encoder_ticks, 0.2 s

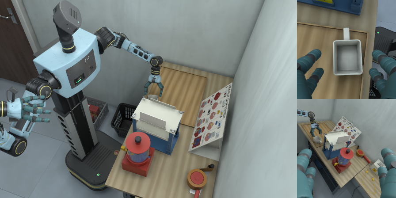R joints 15 56 69 124 -46 111 -112, 247 -332 623, 51 75 -41, 85 -41 33, 112, tips 19 -66 131, 19 66 131, -19 66 131, -19 -66 131. L joints -32 42 19 108 75 -73 17, 340 356 111, 22 -45 -86, -91 -41 -2, 84, tips 18 50 131, 19 -50 131, -19 -50 131, -19 50 131. Torso joints 904. Base. Camera 938 -624 1480, -34 52 -78, 83 56 2
2222,2686,2830,3455,1520,3316,773,112,19,-66,131,19,66,131,-19,66,131,-19,-66,131,1687,2531,2267,3276,2897,1221,2237,84,18,50,131,19,-50,131,-19,-50,131,-19,50,131,904,0,0,2048

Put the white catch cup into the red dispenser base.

2222,2686,2830,3455,1520,3316,773,112,19,-66,131,19,66,131,-19,66,131,-19,-66,131,1689,2523,2258,3268,2885,1230,2261,84,18,50,131,19,-50,131,-19,-50,131,-19,50,131,904,0,0,2048
